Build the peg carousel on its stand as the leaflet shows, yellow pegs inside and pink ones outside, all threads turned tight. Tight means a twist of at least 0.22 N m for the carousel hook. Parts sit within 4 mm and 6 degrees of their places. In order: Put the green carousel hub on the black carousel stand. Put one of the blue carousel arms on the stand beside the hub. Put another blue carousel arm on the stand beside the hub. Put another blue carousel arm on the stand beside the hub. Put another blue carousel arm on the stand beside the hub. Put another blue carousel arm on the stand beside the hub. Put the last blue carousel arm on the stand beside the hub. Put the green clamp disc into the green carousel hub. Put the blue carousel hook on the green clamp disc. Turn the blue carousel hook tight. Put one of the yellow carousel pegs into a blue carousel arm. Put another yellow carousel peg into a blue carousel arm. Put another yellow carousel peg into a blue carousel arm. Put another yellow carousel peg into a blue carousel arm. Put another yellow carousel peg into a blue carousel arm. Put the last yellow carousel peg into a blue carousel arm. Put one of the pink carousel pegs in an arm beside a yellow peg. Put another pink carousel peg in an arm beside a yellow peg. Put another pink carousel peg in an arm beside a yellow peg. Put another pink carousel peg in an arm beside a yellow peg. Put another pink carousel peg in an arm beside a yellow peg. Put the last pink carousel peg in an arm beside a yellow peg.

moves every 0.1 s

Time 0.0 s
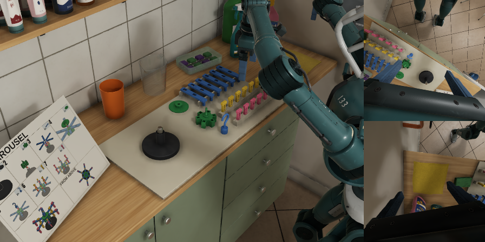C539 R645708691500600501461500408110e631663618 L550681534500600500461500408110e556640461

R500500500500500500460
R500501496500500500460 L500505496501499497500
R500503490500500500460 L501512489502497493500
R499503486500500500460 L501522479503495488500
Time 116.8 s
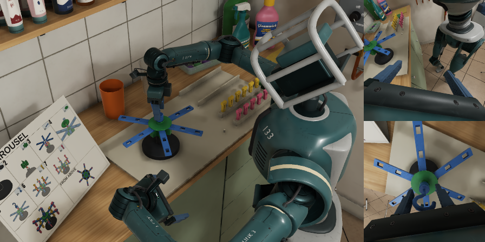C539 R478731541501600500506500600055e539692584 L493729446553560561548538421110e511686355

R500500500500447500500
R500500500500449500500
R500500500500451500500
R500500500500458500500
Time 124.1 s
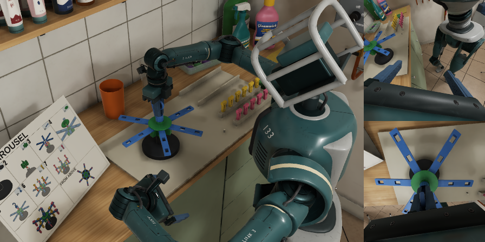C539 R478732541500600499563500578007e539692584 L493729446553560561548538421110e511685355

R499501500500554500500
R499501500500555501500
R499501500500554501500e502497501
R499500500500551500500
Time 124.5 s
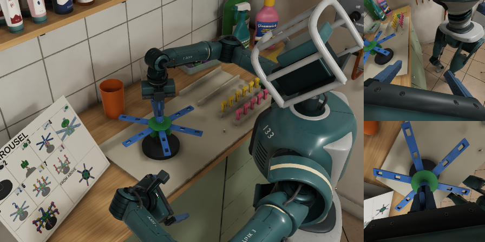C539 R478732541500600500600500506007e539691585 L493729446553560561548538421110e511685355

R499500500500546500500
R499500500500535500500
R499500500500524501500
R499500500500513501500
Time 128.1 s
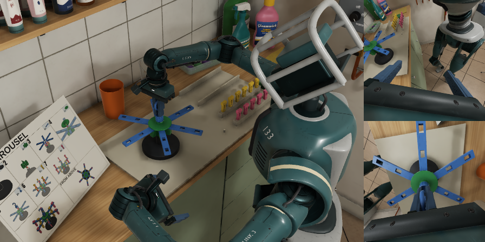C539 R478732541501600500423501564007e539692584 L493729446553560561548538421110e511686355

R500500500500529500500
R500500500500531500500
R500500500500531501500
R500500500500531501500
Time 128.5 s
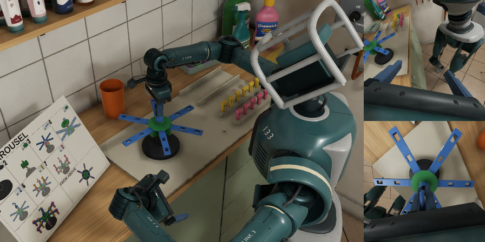C539 R478732541501600500460500592007e539692584 L493729446553560561548538421110e511686355

R499500500500531500500
R499500500500531500500
R499500500500532501500
R500500500500531501500
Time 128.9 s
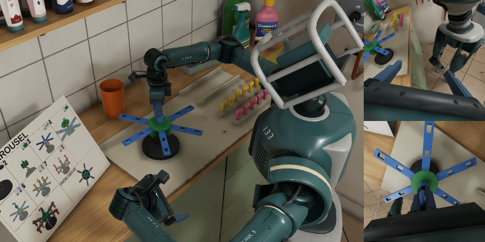C539 R478732541501600500506500600007e539692584 L493729446553560561548538421110e511686355

R499500500500529500500
R499500500500527500500
R499500500500522501500
R499500500500515501500
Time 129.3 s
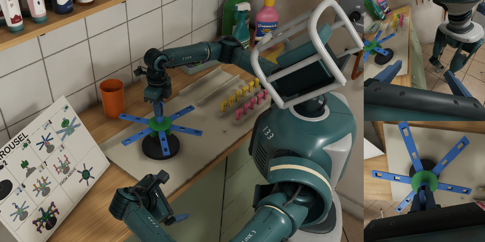C539 R478732541501600499544500590007e539692584 L493729446553560561548538421110e511686355

R499500500500508501500
hold
hold
R499500500500497500500
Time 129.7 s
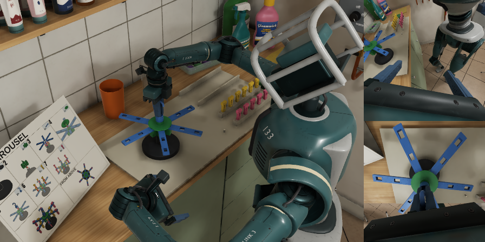C539 R478732541501600499549500587007e539692584 L493729446553560561548538421110e511686355

R499500500500493500500e500496500
R500500500500492501500
R500500500500492501500
hold
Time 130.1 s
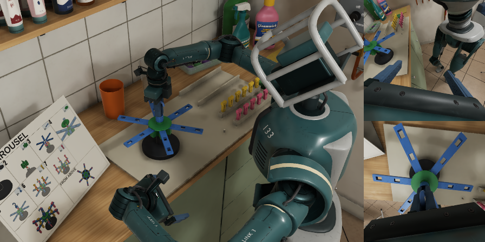C539 R478732541500600499539501592007e539691584 L493729446553560561548538421110e511685355

hold
R500500500500500500519
hold
hold
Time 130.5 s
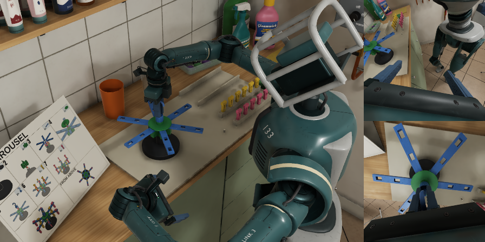C539 R478732541501600499538500592017e539691584 L493729446553560561548538421110e511685355

hold
hold
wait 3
R500501500
hold
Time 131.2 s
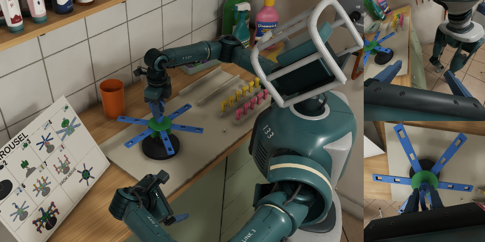C539 R478732541500600499538500592026e539691584 L493729446553560561548538421110e511685355

hold
hold
R500488500
R500474500
R500463500e499476497
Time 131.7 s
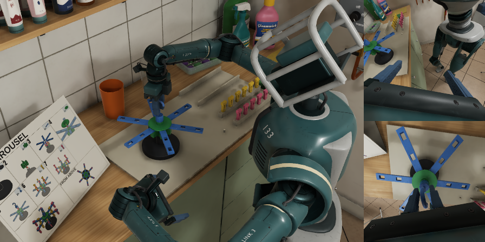C539 R478727541500600499538500592026e539689584 L493729446553560561548538421110e511685355

R502461501500501500500e503468498
R512473509500511500500e515474507
R524489519500522500503
R534506527500530500500
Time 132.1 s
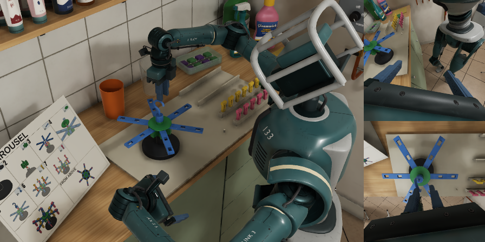C539 R484715546500600500553500584028e545679587 L493729446553560561548538421110e511686355

R539518530500534500500
R540523531500535500500
R540523531500536499500
R539522531500535499500
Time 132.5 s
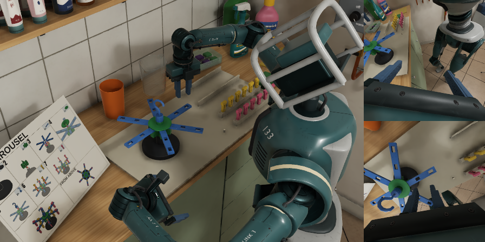C539 R501724559499600500589501545029e565685598 L493729446553560561548538421110e511686355

R539523531500535499500
R540523531500536499500
R540522531500536500500
R540522531500536500500
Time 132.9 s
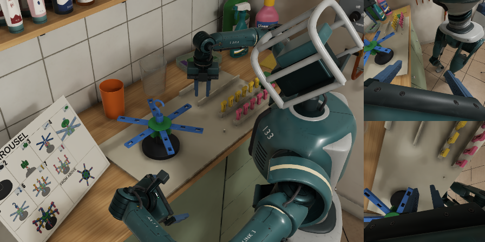C539 R519734574499600500600501491029e589690602 L493729446553560561548538421110e511686355

R540522531500535499500
R539523530501534499500
R535524527501531499500
R525524519500522500500
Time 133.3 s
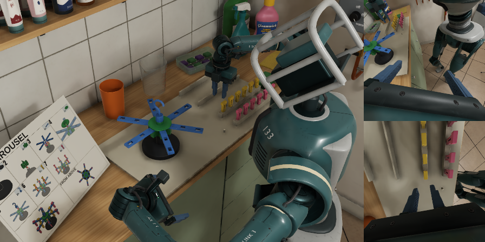C539 R536745587500600500582500442029e610693599 L493729446553560561548538421110e511686355

R514521511500512500500
R505512505500505500500
R501504501
hold
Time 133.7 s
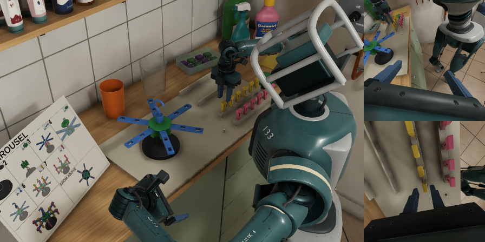C539 R539751590499600500574500433029e615693597 L493729446553560561548538421110e511686355

hold
R499506499500501499500
R498511498
R498513498
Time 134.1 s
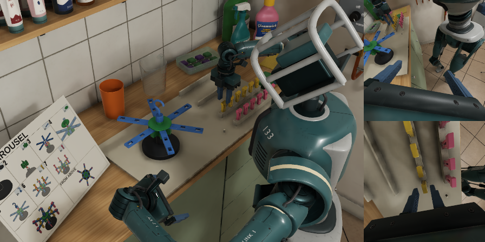C539 R539753589500600500574500433029e614693598 L493729446553560561548538421110e511686355

R499512499
R500507500
hold
hold
